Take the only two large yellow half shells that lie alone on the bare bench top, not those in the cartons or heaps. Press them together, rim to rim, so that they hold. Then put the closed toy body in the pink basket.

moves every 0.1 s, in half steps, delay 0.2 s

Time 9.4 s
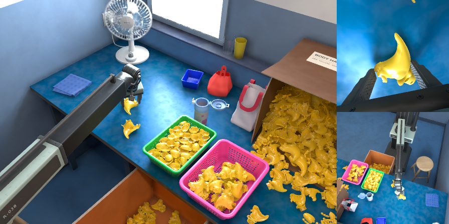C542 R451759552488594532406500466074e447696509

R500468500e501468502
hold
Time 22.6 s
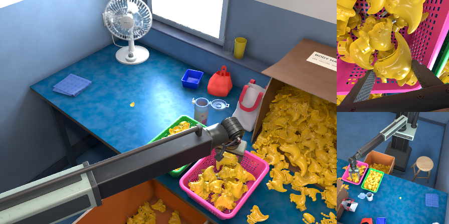C542 R561745452513593533408498540078e530682419

R500498500e500496500
hold
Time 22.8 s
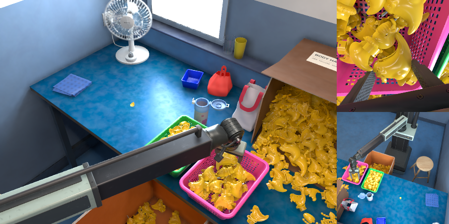C542 R561746453513593534408499540078e530683419

hold
hold
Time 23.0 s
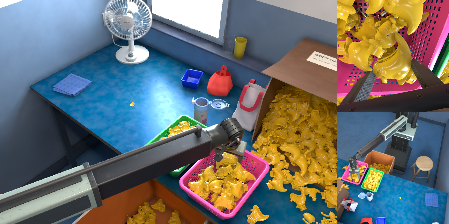C542 R561746453513593533408498540077e530683420

hold
hold
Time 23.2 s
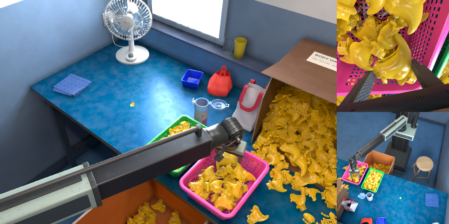C542 R561745452513593533408498540077e530683420

R500498500500500500517
hold
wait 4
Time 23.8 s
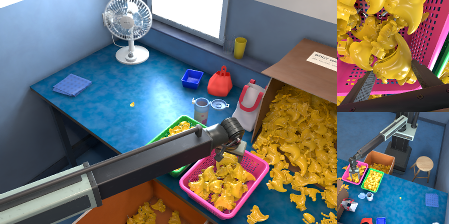C542 R561745452513593533408498540077e530683420

hold
hold
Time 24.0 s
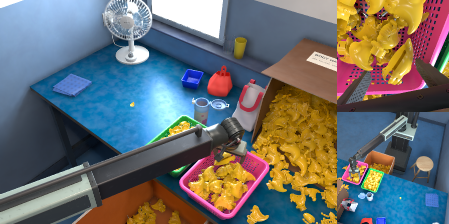C542 R561745452513593533408498540094e530683420

hold
R500496500
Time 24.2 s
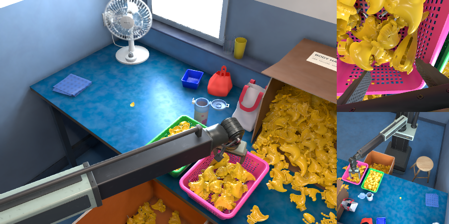C542 R561745452513593533408498540094e530683420

R500484500e500484500
R500468500e499470498
R500454500e499460496
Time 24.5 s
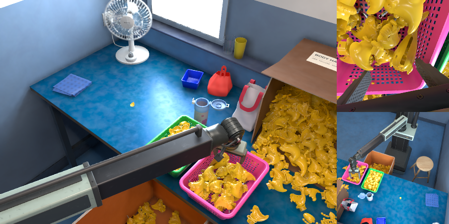C542 R561745452513593533408498540094e530683420

R500444500e497456492
R500444500e496456491
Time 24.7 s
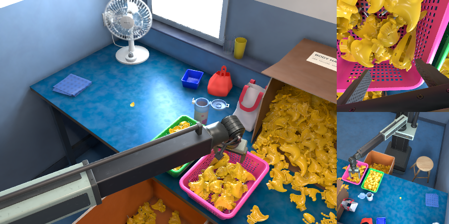C542 R561742453513593533408498540094e530679420

R500444497e498458494
R502446499e498456497
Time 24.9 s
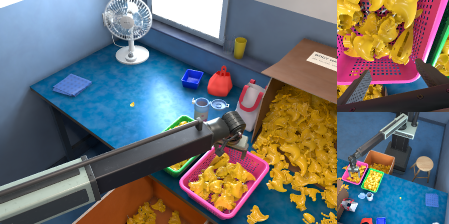C542 R561737453513593534408498540094e530674419

R500446500e499458498
R498450501e498456501
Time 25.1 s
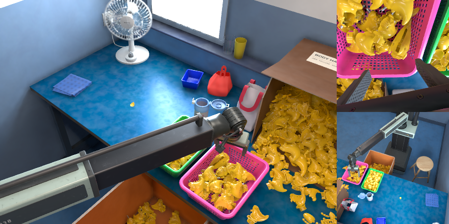C542 R561731452513593535408498540094e530669418

R500460500e503458508
R500478500e502476506
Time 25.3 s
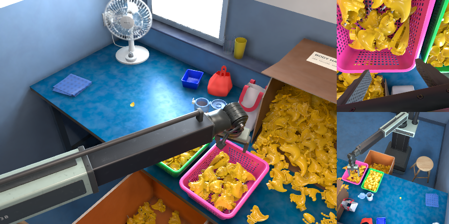C542 R561726452513593535408498540094e530664418

R500494500
hold
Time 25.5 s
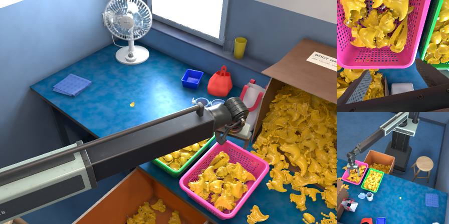C542 R561722452513593534408498540094e530659419

hold
hold
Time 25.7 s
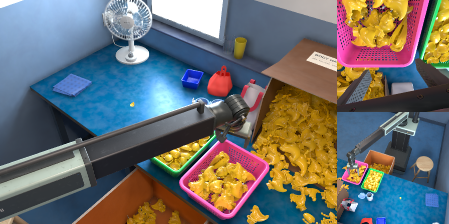C542 R561721452513593533408498540094e530659419

hold
hold
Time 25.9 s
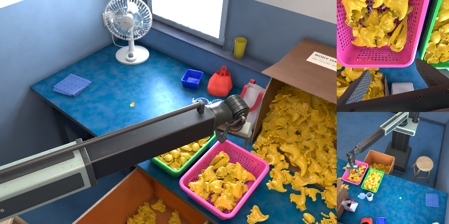C542 R561721452513593533408498540094e530659419

hold
hold
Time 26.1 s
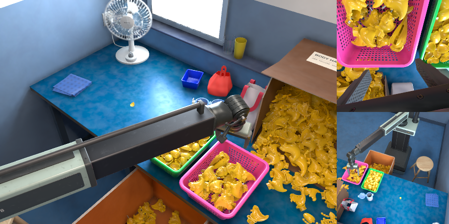C542 R561721452513593533408498540094e530659419

hold
hold
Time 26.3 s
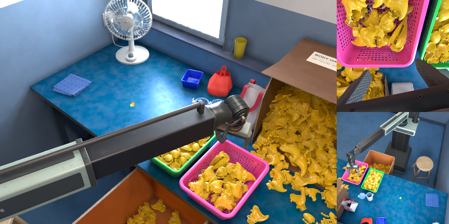C542 R561721452513593533408498540094e530659419

hold
hold
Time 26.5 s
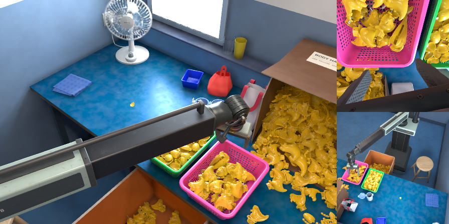C542 R561721452513593533408498540094e530659419

done
